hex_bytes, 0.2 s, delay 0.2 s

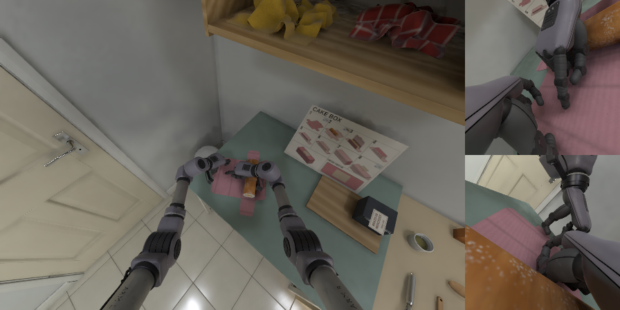R 30 794 373, -20 96 19, -92 -24 29, 0, tips 32 78 94, 27 113 120, 5 40 64, -11 37 59, -27 36 55. L -68 773 413, 0 98 18, -76 12 -64, 31, tips 18 -15 110, 24 -79 112, 5 -44 74, -11 -40 66, -27 -38 60. Base. Head 0 57. Camera 786, 0 84 54, 100 0 0

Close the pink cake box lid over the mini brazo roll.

8007F77F8800800800FFF80080080080080080080080080080080080080080080080180C826800800800A69800800800800800800800800800800800800800800800800800800800800
